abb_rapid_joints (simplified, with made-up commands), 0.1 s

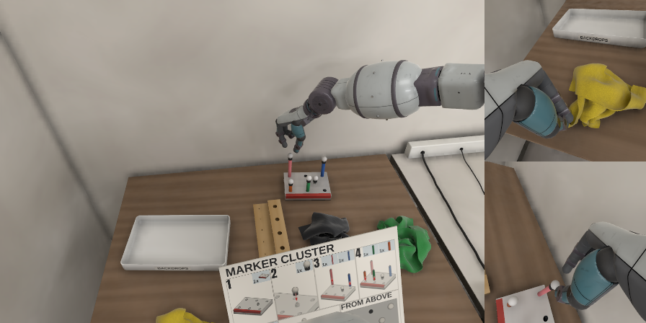R joints 103 27 -112 67 90 -34 12, 897 -94 171, -4 -3 -100, 85 53 -4, 14, tips 21 34 153, 23 83 155, 8 55 92. L joints 75 96 -118 126 -5 -26 124, 352 435 43, 2 -39 -92, -92 -38 14, 0, tips 13 -52 152, 27 -56 152, 6 -66 157. Torso joints 530. Base. Camera 28 240 931, 73 -14 -66, -24 -97 -6
T_ROB_R: MoveAbsJ [102.8,26.9,-111.9,66.8,89.9,-33.9,11.9], v10, fine, tool0;
T_ROB_R: g_MoveTo 14.1;
T_ROB_R: Set_thumb [21.2,34.2,153.0];
T_ROB_R: Set_index [22.7,82.7,155.2];
T_ROB_R: Set_middle [8.3,54.7,92.4];
T_ROB_L: MoveAbsJ [75.4,95.9,-117.9,126.2,-5.0,-26.1,123.9], v10, fine, tool0;
T_ROB_L: g_MoveTo 0.0;
T_ROB_L: Set_thumb [13.4,-51.9,151.6];
T_ROB_L: Set_index [26.7,-56.1,152.4];
T_ROB_L: Set_middle [5.6,-65.7,157.0];
Set_torso [530.2];
Set_base [0.0,0.0,0.0];

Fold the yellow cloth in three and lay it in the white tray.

T_ROB_R: g_MoveTo 14.7;
T_ROB_R: Set_thumb [21.4,34.1,153.0];
T_ROB_R: Set_index [23.4,82.2,155.1];
T_ROB_R: Set_middle [8.0,54.8,92.2];
T_ROB_L: MoveAbsJ [74.5,97.8,-114.4,128.0,1.2,-26.1,118.0], v150, fine, tool0;
T_ROB_L: Set_thumb [24.2,-72.8,143.9];
T_ROB_L: Set_index [28.3,-45.2,147.5];
T_ROB_L: Set_middle [6.6,-53.5,150.5];
